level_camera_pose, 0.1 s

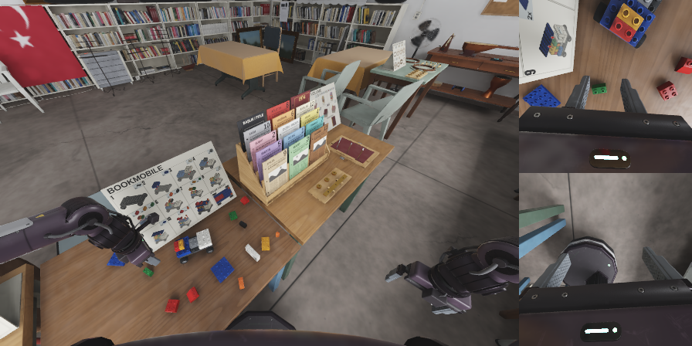R 450 613 103, 0 100 -1, 77 0 -63, 110. L -370 627 210, 5 100 5, 75 -1 -66, 46. Base. Head 0 46. Camera 717, 0 72 70, 100 0 0
R612653276500600499577500437110 L408657302505600505575499434046 B500500500 E500500

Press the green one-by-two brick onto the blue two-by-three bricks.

R613653276 L401662298502600503585499448046 E501501
